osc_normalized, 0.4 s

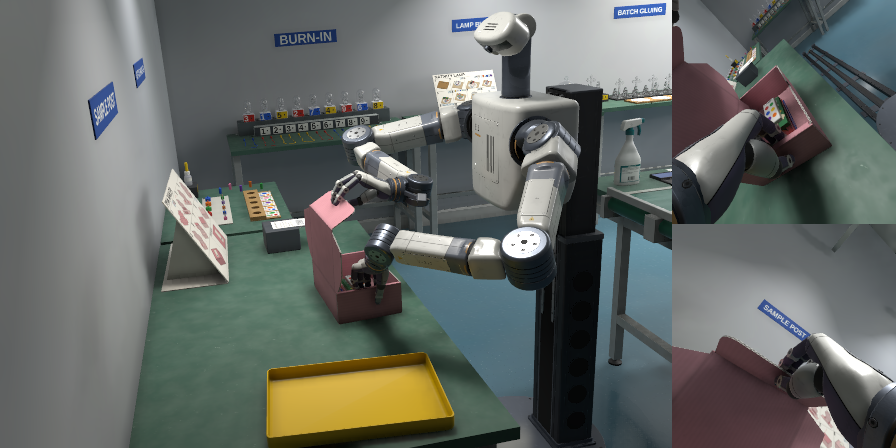R 526 6 1070, 88 7 -47, 47 4 88, 0, tips 15 41 124, 21 54 125, 4 54 125, -13 54 122, -28 54 109. L 470 124 856, 1 -12 -99, -7 99 -12, 5, tips 15 -36 125, 21 -55 125, 4 -56 125, -13 -56 121, -27 -57 110. Base. Camera 815 1592 1544, -16 -94 -31, -98 19 -7

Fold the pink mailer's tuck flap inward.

[0.000, 0.000, 0.000, 0.000, 0.000, 0.000, 0.78, -0.014, -0.160, 0.042, 0.000, 0.101, 0.020, -0.002, 0.067, 0.008, -0.009, 0.094, 0.018, -0.002, 0.041, 0.003, 0.000, 0.000, 0.000, 0.000, 0.000, 0.000, 0.65, -0.014, 0.181, 0.049, 0.004, -0.115, 0.022, -0.006, -0.071, 0.011, 0.000, -0.081, 0.011, -0.013, -0.069, 0.006, 0.000, 0.000, 0.000]
